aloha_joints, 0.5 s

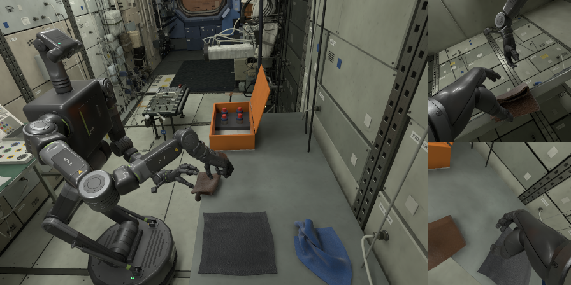R joints 73 36 -68 85 55 -68 33, 603 -161 153, 0 0 -100, 97 26 0, 42, tips 15 18 124, 24 75 125, 7 75 125, -10 40 66, -22 39 59. L joints 2 -2 -31 73 14 42 -16, 477 -37 17, 92 -34 -21, -20 8 -98, 93, tips 15 7 124, 24 -101 126, 6 -101 125, -10 -40 66, -21 -40 59. Torso joints 320. Base. Camera 687 -907 797, -10 83 -55, 99 7 -7
[0.042, -0.029, -0.548, 1.268, 0.252, 0.730, -0.286, 0.97, 0.015, 0.007, 0.124, 0.024, -0.101, 0.126, 0.006, -0.101, 0.125, -0.010, -0.040, 0.066, -0.021, -0.040, 0.059, 1.277, 0.627, -1.190, 1.488, 0.963, -1.178, 0.573, 0.44, 0.015, 0.018, 0.124, 0.024, 0.075, 0.125, 0.007, 0.075, 0.125, -0.010, 0.040, 0.066, -0.022, 0.039, 0.059, 0.320, 0.000, 0.000, 0.000]

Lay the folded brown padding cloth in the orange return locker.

[0.060, -0.019, -0.576, 1.234, 0.292, 0.760, -0.305, 0.97, 0.015, 0.007, 0.124, 0.024, -0.101, 0.126, 0.006, -0.101, 0.125, -0.010, -0.040, 0.066, -0.021, -0.040, 0.058, 1.277, 0.625, -1.190, 1.486, 0.962, -1.178, 0.572, 0.43, 0.015, 0.018, 0.124, 0.024, 0.075, 0.126, 0.007, 0.075, 0.125, -0.010, 0.041, 0.065, -0.021, 0.039, 0.059, 0.319, 0.000, 0.000, 0.000]
